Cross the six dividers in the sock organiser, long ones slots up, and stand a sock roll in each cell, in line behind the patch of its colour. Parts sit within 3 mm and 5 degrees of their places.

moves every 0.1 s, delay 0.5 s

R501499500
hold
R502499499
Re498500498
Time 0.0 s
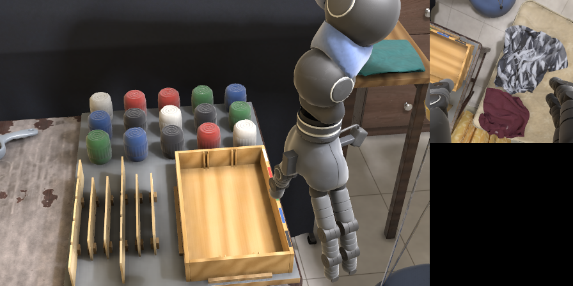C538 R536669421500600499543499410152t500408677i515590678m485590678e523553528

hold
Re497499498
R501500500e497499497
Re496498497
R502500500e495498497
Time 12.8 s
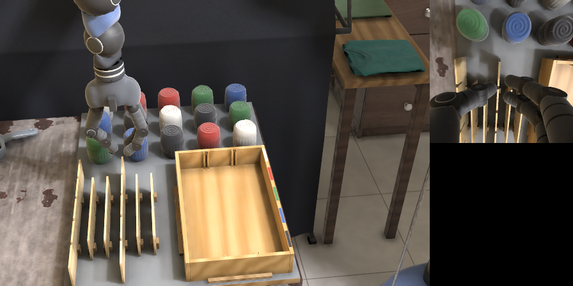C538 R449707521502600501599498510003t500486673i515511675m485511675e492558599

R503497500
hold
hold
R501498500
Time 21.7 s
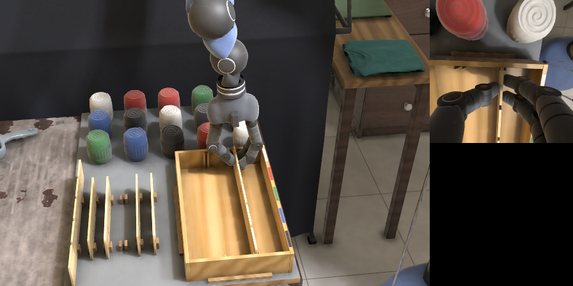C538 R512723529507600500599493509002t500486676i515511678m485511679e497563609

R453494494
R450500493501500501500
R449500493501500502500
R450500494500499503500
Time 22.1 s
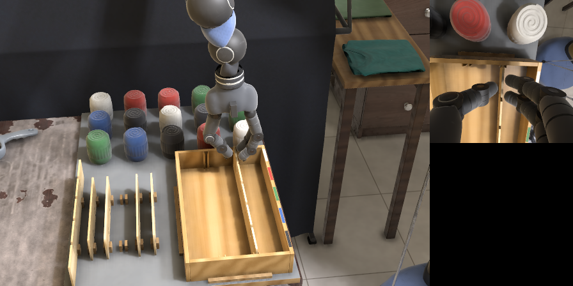C538 R508714528506600499599494509014t500481676i515517678m485518678e499560616

R451500495e492499484
R451500495501500502500
R449500493501500503500
R450502494
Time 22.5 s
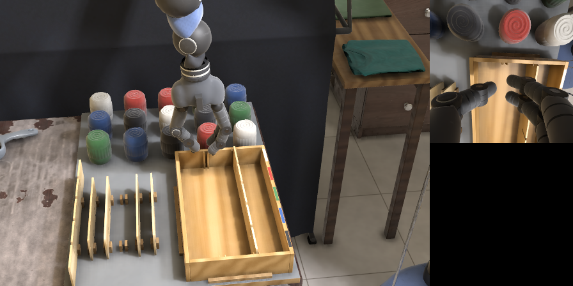C538 R487711526506600500599494509015t500481676i515518678m485518678e497560612

R451501495500500503500
R450500495
R451500495
R453502494501500502500
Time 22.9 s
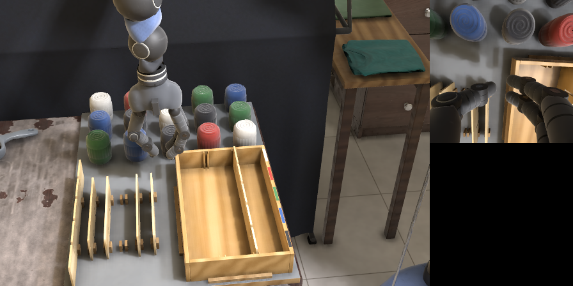C538 R464712524504600500599496510015t500481676i515518678m485518678e494560604

R457503495e492506467
R469505496500500502500e493507472
R482507498e495506478
R493504499e498505487
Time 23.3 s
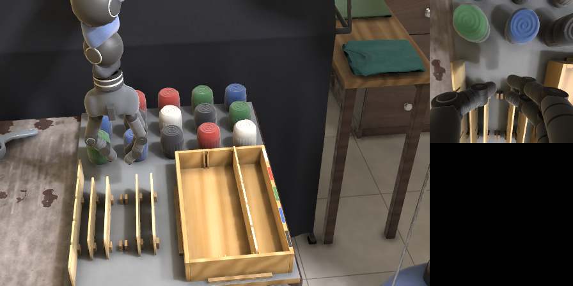C538 R441713521502600500599498510015t500481676i515518678m485518678e490562593

hold
R502498501
hold
R502499500
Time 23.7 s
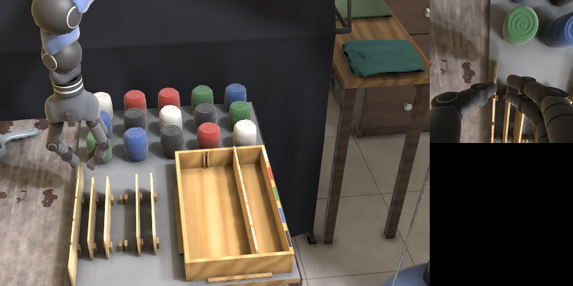C538 R425716519501600501599499510015t500481676i515518678m485518678e487564582

R502505500500500501500
R503511500
R503513501501500501500
R502511500t500503501i500495500m500495500
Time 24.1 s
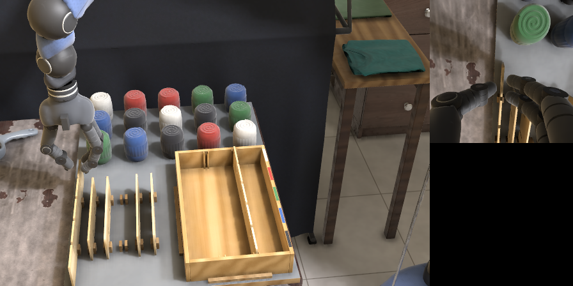C538 R423717519500600501599500510015t500481676i515518678m485518678e487565582

R501506500t500504501i500494500m500494500
Rt500505500m500494500
R502498501t500506500i500494500m500494500
Rt500506500i500494500m500494500
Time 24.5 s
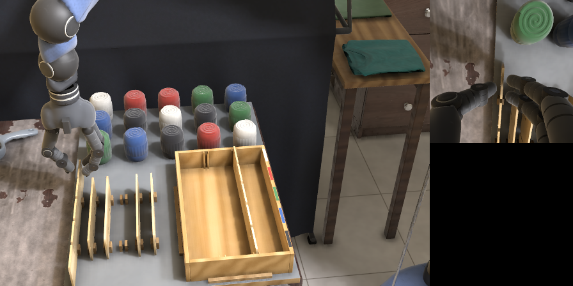C538 R424721519499600501599501510015t500481676i515518678m485518678e486567580

Rt500506500m500495500
Rt500505498i500496498m500496498
Rt500514492i500489494m500489494
Rt500522488i500483491m500483491
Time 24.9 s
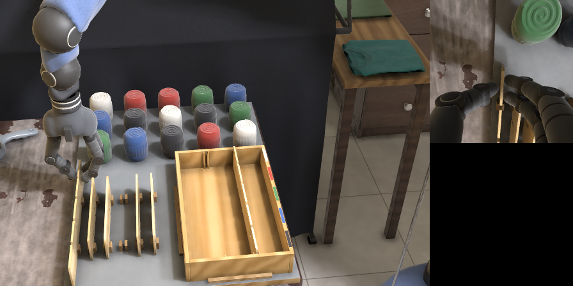C538 R424724519499600502599501510005t500485677i515513678m485513679e486568579

Rt500523487i500482491m500481491
R501493500i500481491
R501487500
R502481500m500481491
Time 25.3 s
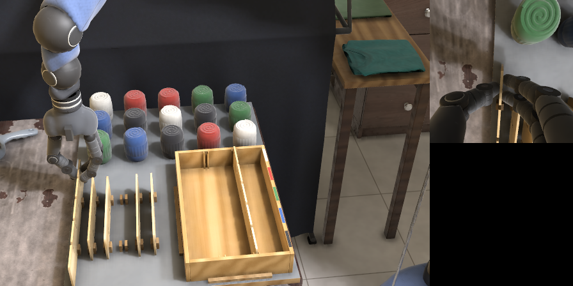C538 R424724519499600502599501510000t500488678i515510679m485510679e486568579

R502474500
R501462500
R505455500
R521462502
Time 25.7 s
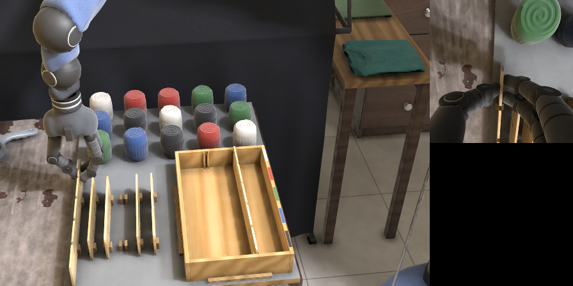C538 R424722519499600502599501510000t500489676i515509678m485510678e486567580

R539476504499500499500
R550489505e509493527
R554497507499500498500
R555500506
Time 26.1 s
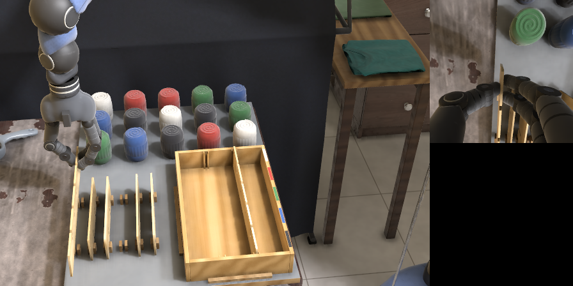C538 R424709519498600501599502510000t500489676i515509678m485510678e488561588

R555501507499500498500
R555500506498500498500
R555500507498500497500
R555500507
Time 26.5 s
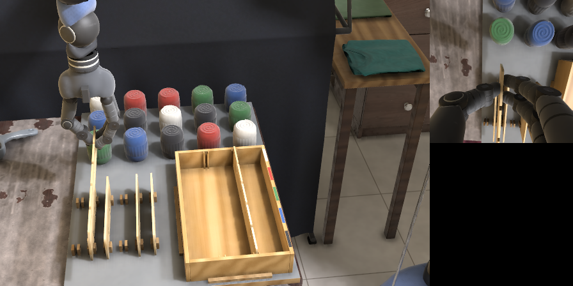C538 R441701521498600500599502510000t500489676i515509678m485510678e493557602

R554501506499500498500
R551505505498500498500
R546510505
R535510504
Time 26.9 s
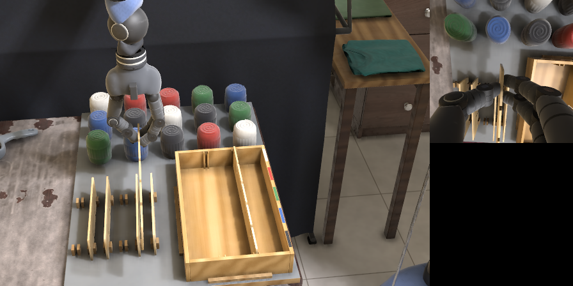C538 R465702524500600499599500510000t500489676i515509678m485510678e498558613

R524508503
R513504502
hold
hold
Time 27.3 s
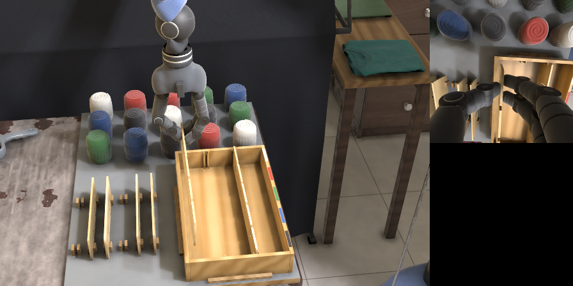C538 R487704526502600497599499510000t500489676i515509678m485510678e501558618

hold
hold
R500502501499500498500
R500506501499501496500
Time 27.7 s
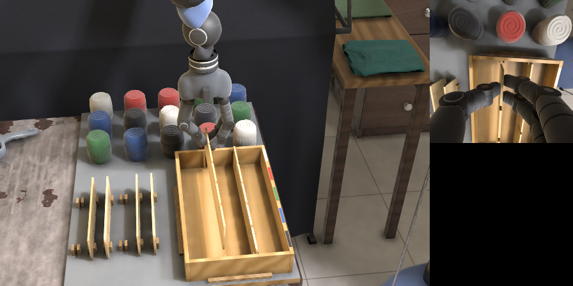C538 R496708527502600497599498510000t500489676i515509678m485510678e501559618

R501507501
R501506501
R501504501
R502502502
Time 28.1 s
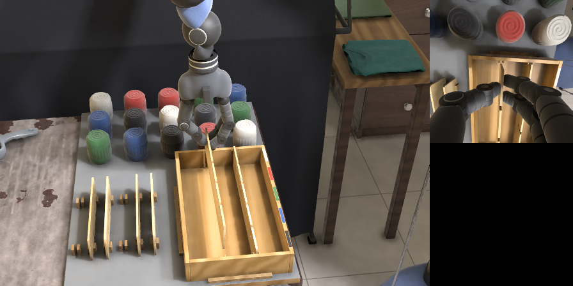C538 R495708527504600496599497510000t500489676i515509678m485510678e501559619

R502501502501500500500
R501501500502500501500
R501502499503500501500
R501503499503500500500
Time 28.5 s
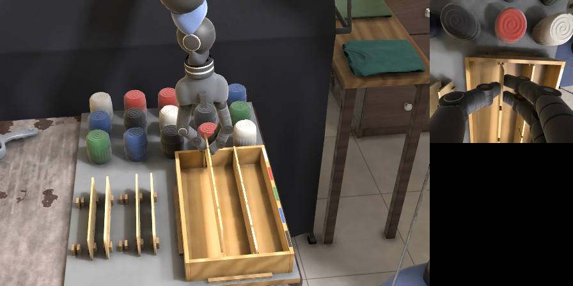C538 R495712527506600496599494509000t500489676i515509678m485510678e500560617

R501506499503500500500
R502509499e493502486
R502512500
R501512500
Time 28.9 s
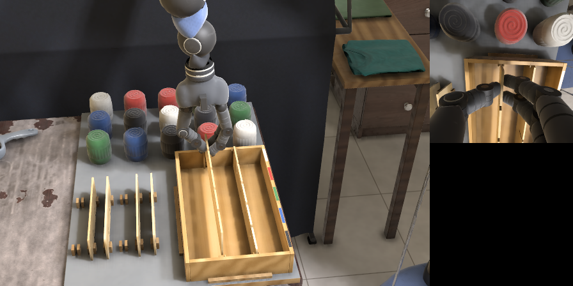C538 R495713528506600499599495509000t500489676i515509678m485510678e499560614

R502511501
R501509501
R501506501499500501500
R501503501
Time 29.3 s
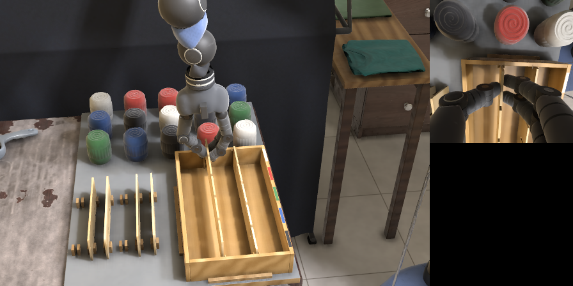C538 R495717527506600502599494509000t500489676i515509678m485510678e496561609

R501501501499500500500
hold
hold
Rt500517492i500486494m500485493
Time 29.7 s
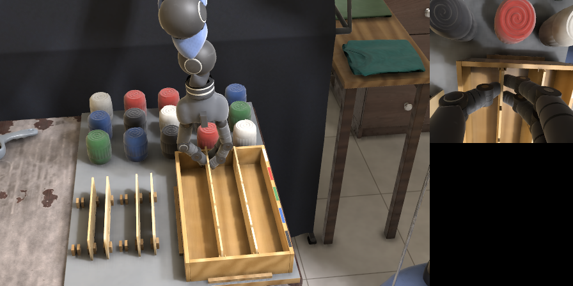C538 R495722527505600501599495509000t500489676i515509678m485510678e495563607

R502498500t500506498i500495498m500495498
Rt500499500i500501500m500501500
R501496500
R501488500t500499500i500501500m500501500
R500478499t500498499i500502499m500502499
R493472490t500495499i500505499m500505499
R484473477500500501500t500495500i500506500m500506500
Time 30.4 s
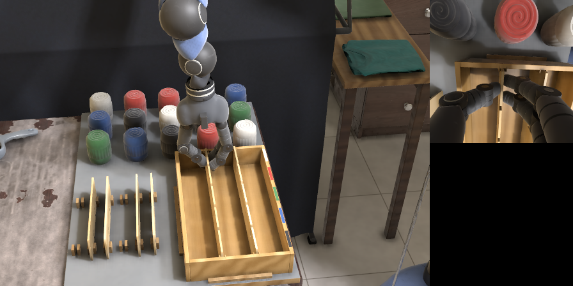C538 R495723527505600501599494509000t500488677i515510678m485510678e495563607

R475483466501499502500t500497501i500504500m500504500
R470495460501499502500i500502500m500501500e483501460
R468501458500500502500i500499500e483500456
R469501458500500503500i500499500
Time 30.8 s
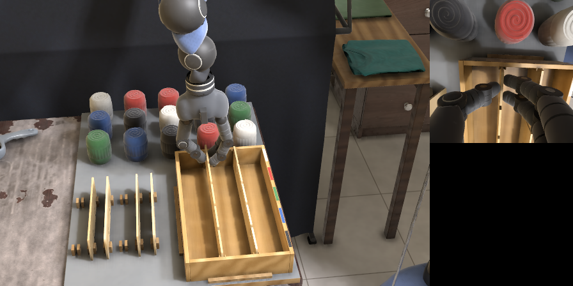C538 R495717527505600500599495509005t500486676i515513678m485513678e497561610

R471502461500499503500
R474503465500499503500
R481505474
R489507484
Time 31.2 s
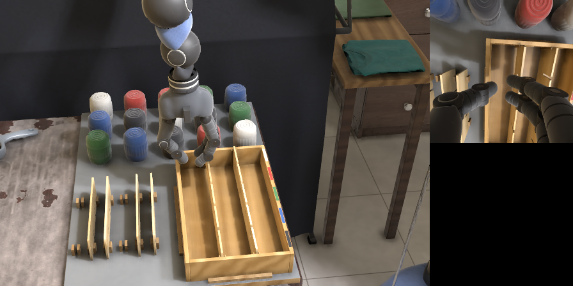C538 R483711512503600501599497510013t500482677i515517678m485517678e491561596

R495505493
hold
hold
hold
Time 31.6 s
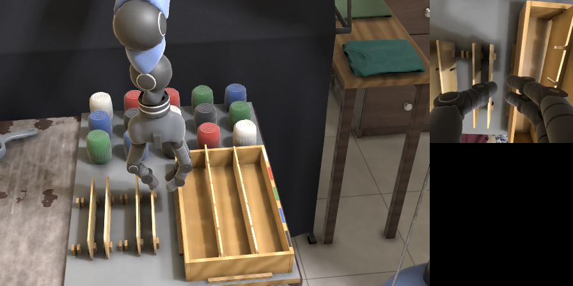C538 R470713495501600501599499511012t500482677i515517678m485517678e486563580

hold
hold
R502506500500501501500
R503513499
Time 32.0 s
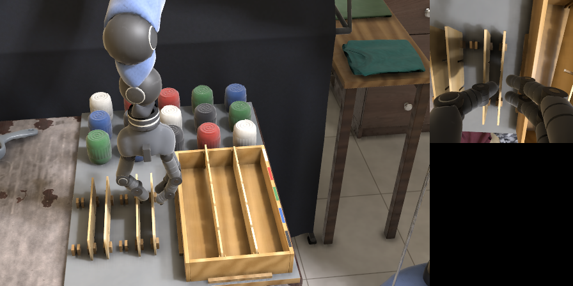C538 R467716492500600501599500511012t500482677i515517678m485517678e486564577

R502514499
R502511500t500505500i500496500m500496500
R502507501t500506500m500495500e499503493
Rt500506500i500495500m500495500
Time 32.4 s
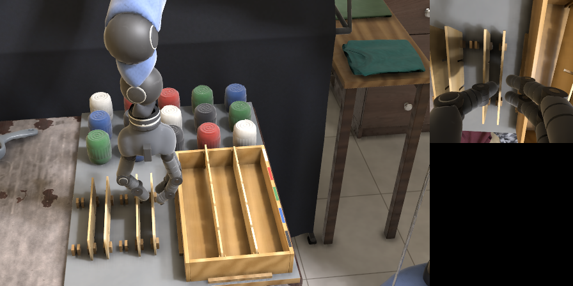C538 R467717492499600501599501510012t500482677i515517678m485517678e486565577

Rt500506500i500495500m500495500
Ri500495500m500495500
Rt500505498i500497499m500497499
R501499500t500513493i500491495m500491495
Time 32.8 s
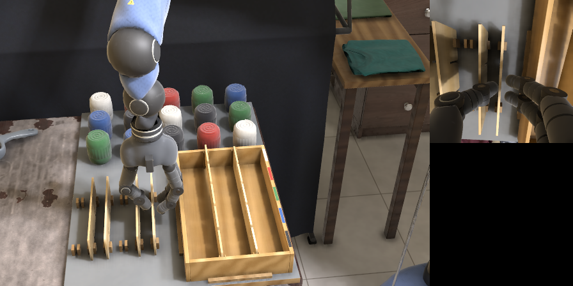C538 R468723492499600501599501510006t500486677i515514678m485514678e485567574

Rt500521488i500485492m500484492
Rt500523486i500482491m500482491
Rt500523488
Rt500522488
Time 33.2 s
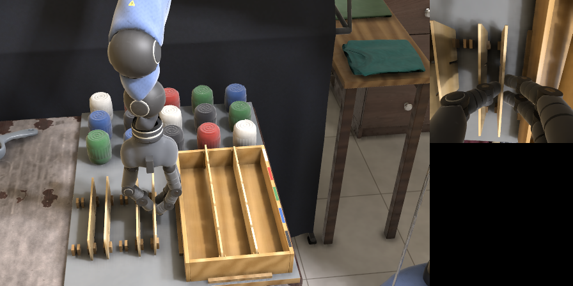C538 R468723492499600501599501510001t500488678i515512679m485512679e485566574

hold
R501497501
hold
hold
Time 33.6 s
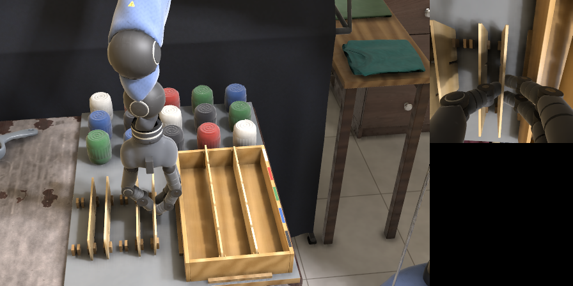C538 R468723492499600501599501510000t500491676i515511677m485511677e485567574

hold
R502494500
R502488500
R501479501
R502472500
R504461499
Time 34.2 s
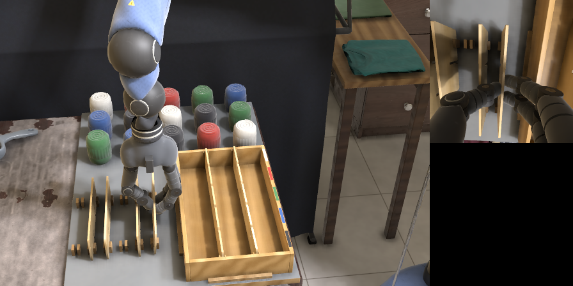C538 R467723492499600501599501510000t500491676i515511677m485511677e485566574

R507455497500498500500
R518466491500487499500e500489502
R530484487501476498500e497492489
R532496485501470498500
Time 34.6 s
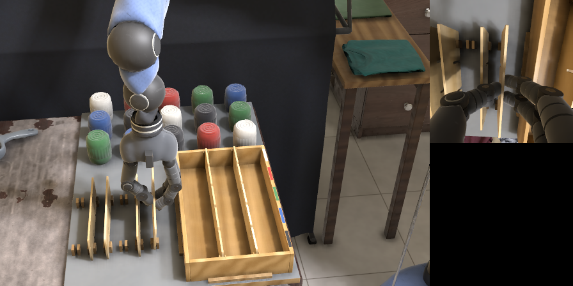C538 R467716492499600501600501510000t500491676i515511677m485511677e486563578

R528499486501467499500
R526500488501466499500
R527500489501467498500
R527500489501467498500e496497477
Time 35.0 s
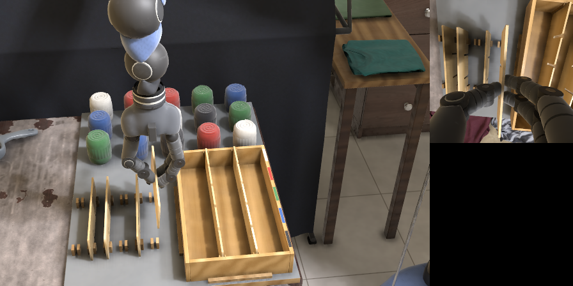C538 R473701489499600500597501524000t500491676i515511677m485511677e486558580

R527500489501467499500e497497476
R526499488501467499500e497500477
R528500488501467499500
R529501488502467500500
